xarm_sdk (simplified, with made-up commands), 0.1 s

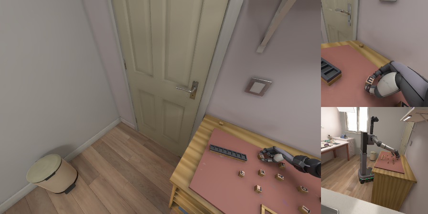R 406 -514 887, 17 53 -83, 96 -30 0, 8, tips 13 25 104, 13 54 105, 6 37 57, -8 35 52. Base. Head 0 40. Camera 135 -3 1442, 77 0 -64, 0 -100 0
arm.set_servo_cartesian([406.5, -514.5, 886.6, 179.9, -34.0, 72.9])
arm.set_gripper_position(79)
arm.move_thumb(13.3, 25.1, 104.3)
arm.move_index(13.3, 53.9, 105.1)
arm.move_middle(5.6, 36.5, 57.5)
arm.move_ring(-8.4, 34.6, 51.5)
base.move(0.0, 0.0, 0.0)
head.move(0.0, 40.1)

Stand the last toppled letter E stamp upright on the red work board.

arm.set_servo_cartesian([406.4, -514.6, 885.8, 179.9, -34.0, 72.9])
arm.set_gripper_position(0)
arm.move_thumb(13.3, 31.5, 103.3)
arm.move_index(14.0, 47.3, 103.1)
arm.move_middle(5.6, 37.3, 55.4)
arm.move_ring(-8.2, 35.6, 49.4)
base.move(-0.1, 0.0, 0.0)
head.move(0.1, 40.1)
